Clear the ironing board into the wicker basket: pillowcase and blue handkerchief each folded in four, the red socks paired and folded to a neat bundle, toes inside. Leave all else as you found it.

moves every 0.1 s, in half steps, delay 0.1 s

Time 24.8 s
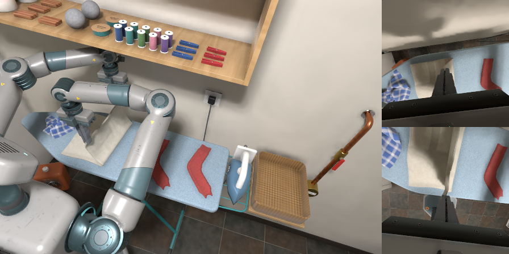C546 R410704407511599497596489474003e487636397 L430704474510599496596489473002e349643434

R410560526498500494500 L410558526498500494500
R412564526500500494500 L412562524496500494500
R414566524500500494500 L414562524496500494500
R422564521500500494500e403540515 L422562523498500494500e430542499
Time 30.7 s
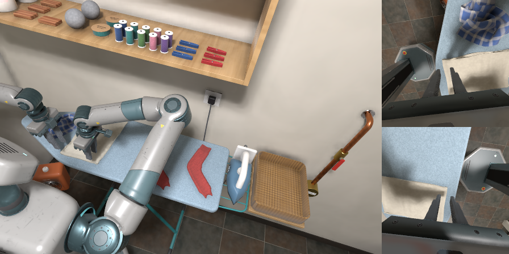C546 R413725404488599509472505404030e503637392 L375724416515599500528496596030e281644411

R500560504500498502500 L502560502500498498500
R502558502 L502558500
R500550502 L502550498e505524512
R500540500 L500538496
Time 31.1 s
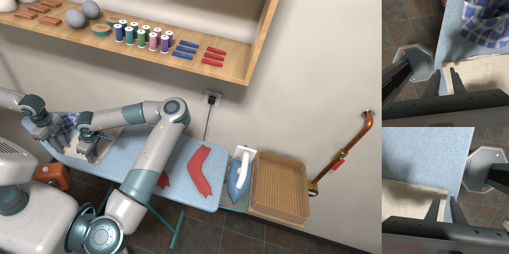C546 R413734405487599508473504404030e503643395 L375734416516599499527496596030e282649414

R502534498 L502534496
R502530498 L500530498
R502526498 L502526498
R500518498 L502516498
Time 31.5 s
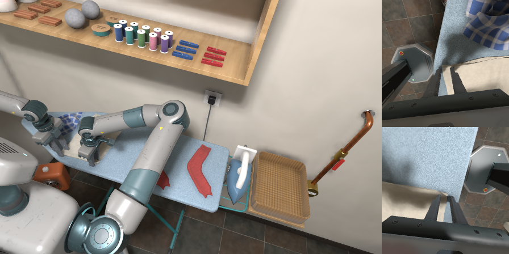C546 R413740405487599508473504404030e502647396 L375740416516599500527496596030e282652415

L502508498
R502512502 L502508502
R504512506500500500491 L504508506498500500490
R503512510e502508502 L505508510
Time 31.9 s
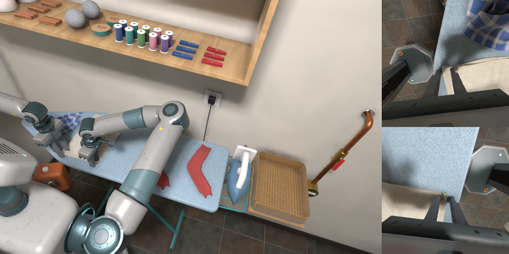C546 R413741405487599508473504404030e502648397 L375741416516599500527495596031e282652416

R505512514502500500481e502504500 L507508515498500500482
R505512514 L505508514
R505512512500500502495 L505510512498500500495
R505512512500500500495 L505510512500500500495
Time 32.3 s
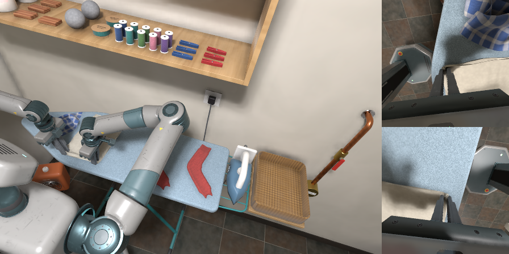C546 R413741407487599509473505404011e502648397 L376741417516599500527496596010e283653416

hold
R504512506500500500500
hold
R502512504500500500490
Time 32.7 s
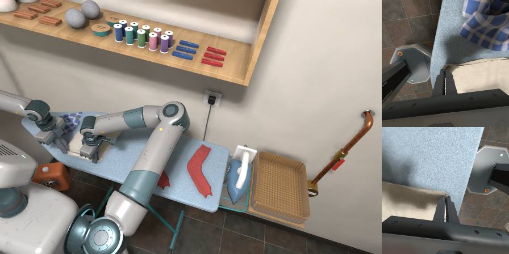C546 R413741408487599509473505404005e503648396 L376741418516599500527496596004e284653416

R502512502
hold
L502510504
hold
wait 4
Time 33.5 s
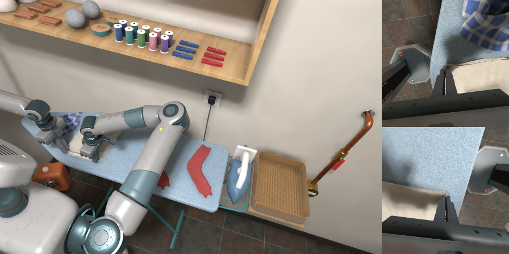C546 R413741408487599509473505404003e503648396 L376741419516599499527496596004e284653416

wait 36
R502510502 L502506504
R504496504498500502500 L503494508498500500500
R505480510496500502500 L505478512496500500500
R507458519494500504500 L507456521494500502500e504474496
R508438525494500502500 L508436525
R512426533496500502500 L514426533496502502500
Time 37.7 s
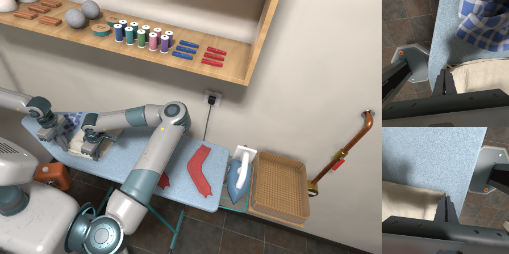C546 R414739410486599506473502404003e504648396 L376739421516599497527499596003e284652416

R515426541 L517426543
R515436545 L515436545
R513450539 L513450539500500500500
R508468525 L508468523
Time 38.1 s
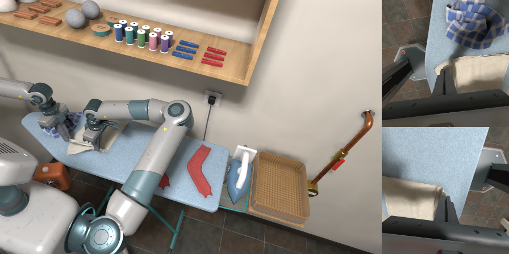C546 R416727417485599504473500404003e506644393 L378727428515599495527501596003e286646416

hold
hold
L502498498
hold
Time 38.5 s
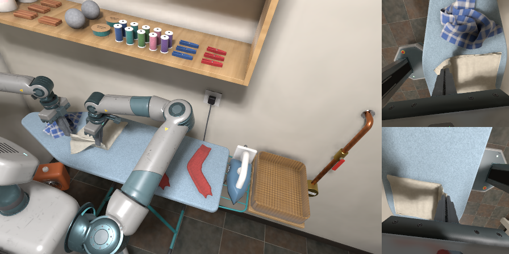C546 R417723420485599504473500404003e507642392 L379723431515599495527501596003e287645416

hold
hold
hold
R502502498 L500502498
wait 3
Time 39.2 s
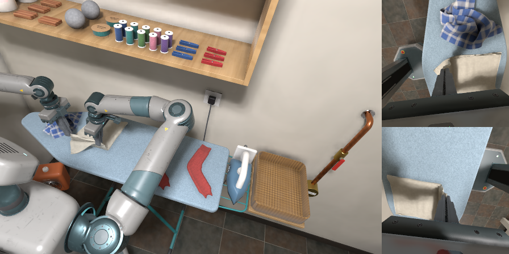C546 R417723420485599504473500404003e507643392 L379723431515599495527500596003e287645416

hold
R499508488 L499508488
R496520478 L496518478
R492534465e496508506 L492532465e494510500
R489542459 L491540461e492512499
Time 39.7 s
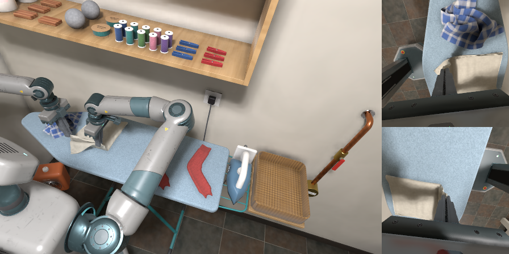C546 R416725419485599505473500404003e507643393 L379725430515599495527500596003e286646416

R489544459 L491544461
R491544461 L493544463
R492542467 L492542469
R494540472 L494542474
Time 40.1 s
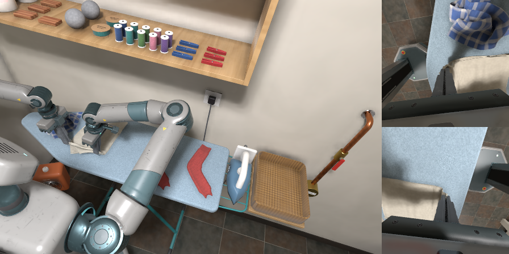C546 R415732413485599505473501404003e505645394 L377732424515599496527500596003e285648416

R496538476 L496538476
R496534478 L497532480500500500527
R499522484 L499520486
L499510492
